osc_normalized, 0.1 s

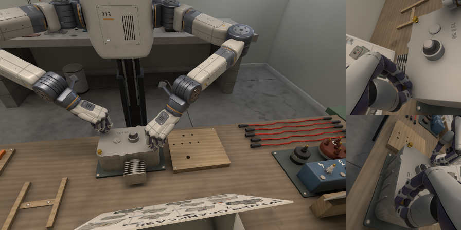R 456 -88 115, 1 4 -100, 18 98 5, 0, tips 16 41 122, 23 53 124, 6 53 123, -10 43 56, -23 42 51. L 559 105 117, 2 -4 -100, -50 87 -4, 0, tips 16 -41 123, 23 -53 125, 6 -52 124, -10 -42 56, -22 -41 51. Base. Camera 991 80 604, -76 14 -63, 16 99 3

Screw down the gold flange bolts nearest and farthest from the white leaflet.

[-0.004, -0.003, -0.001, -0.007, -0.006, -0.133, 1.00, 0.000, 0.000, 0.000, 0.000, 0.000, 0.000, 0.000, 0.000, 0.000, 0.000, 0.000, 0.000, 0.000, 0.000, 0.000, 0.001, 0.000, 0.002, 0.003, 0.001, -0.148, 1.00, 0.000, 0.000, 0.000, 0.000, 0.000, 0.000, 0.006, 0.011, -0.002, 0.000, -0.001, 0.006, 0.000, 0.000, 0.012, 0.000, 0.000, 0.000]
